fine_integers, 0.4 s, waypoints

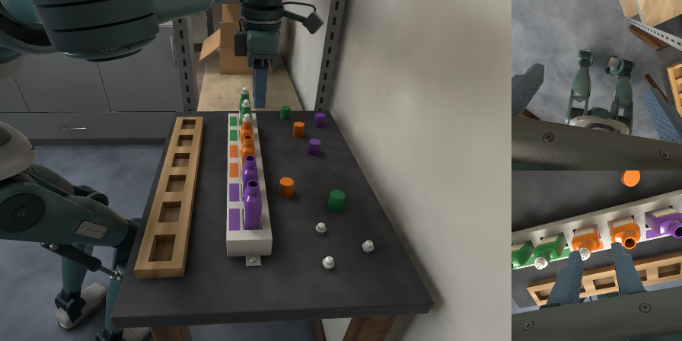R 264 -492 178, 0 0 -100, -80 -60 0, 33. L 398 124 440, 0 0 -100, 0 -100 0, 110. Base. Camera -197 -791 420, 67 44 -60, 56 -83 3
26374,-49205,17829,-28103,14008,36,3251,39795,12370,43959,31407,10,15,11000,0,0,0

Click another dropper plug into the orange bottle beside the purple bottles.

22627,-64420,15657,-27732,14754,81,3251,39783,12378,43919,31410,17,12,11000,-4,-3,-1
